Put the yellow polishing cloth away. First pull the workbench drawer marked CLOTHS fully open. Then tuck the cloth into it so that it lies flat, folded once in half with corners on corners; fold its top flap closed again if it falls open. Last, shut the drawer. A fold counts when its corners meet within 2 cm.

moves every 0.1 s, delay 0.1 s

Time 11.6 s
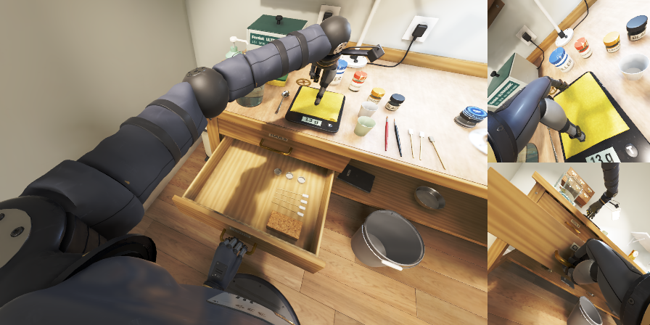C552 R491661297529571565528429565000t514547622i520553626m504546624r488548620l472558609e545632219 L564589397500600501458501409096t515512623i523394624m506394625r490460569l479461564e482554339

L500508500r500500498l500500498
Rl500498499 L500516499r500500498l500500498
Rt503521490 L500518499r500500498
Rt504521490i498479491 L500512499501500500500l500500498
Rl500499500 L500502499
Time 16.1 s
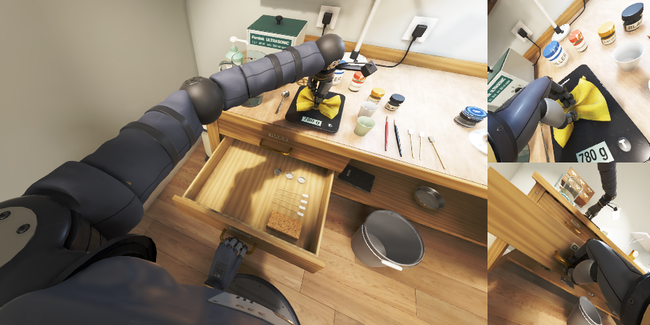C552 R492661297529571565528429565000t515547622i521552626m504546623r488547620l472557610e545632220 L563597394501600502458502409009t515469623i524446625m506444625r490460564l479461558e479559340

L499504499i499505499r500500497l501500497
L498504498t501494499
Lr500500497l500500498
L499504498t501495500l500500498
L499505498t501496500i499504499m500504500r499500497l500500498
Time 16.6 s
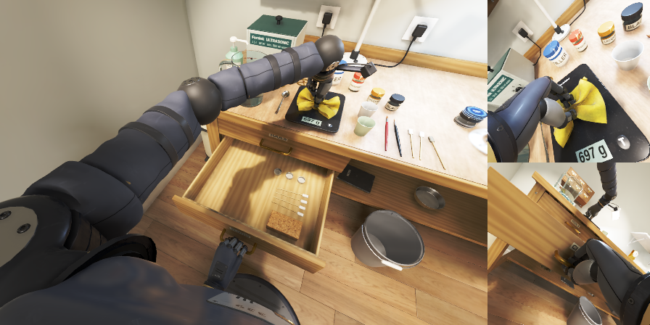C552 R492661297529571565528429565000t515547622i521552626m504546623r488547620l472557610e545632219 L563597394501600502458502409006t515467623i524447625m506445624r491460560l479461554e478559340

L499505498t501497500i499503499m500503500r499499498l500499498
L499505498t501498500r499498499l500499500
L499505498t500499500r500498501l500499501
L499505497r500499502l500500502
Lt500499500i500503500r500500503l500500502
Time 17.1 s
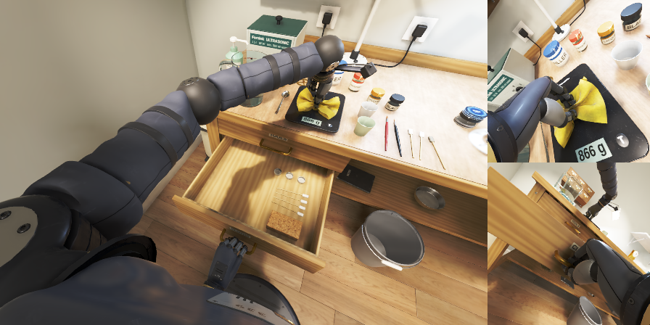C552 R492661297529571565528429565000t515547622i521552626m504546623r488547620l472557610e545632220 L563596393501600502458502409007t515468624i523447625m507445625r490459559l478460553e477559340

L499505498t501500500m499502500r500501503l501501503
L498505498r500501503
Lr500500503l501500502
Lt500499500r500500502
Ll500500501
